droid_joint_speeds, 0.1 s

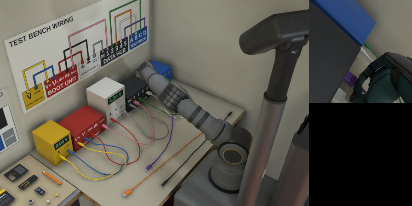R joints -17 59 -55 72 9 53 76, 560 -237 35, 5 -3 -100, -7 -100 3, 0, tips 15 33 91, 16 44 92, 6 38 53. Torso joints 502. Base. Camera -225 846 995, 47 -64 -61, -80 -60 2

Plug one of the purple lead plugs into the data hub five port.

[0.04, 0.06, -0.01, -0.15, 0.04, 0.16, 0.13, 1.00, 0.000, 0.000, 0.000, 0.000, 0.000, 0.000, 0.000, 0.000, 0.000, 0.000, 0.000, 0.000, 0.00]
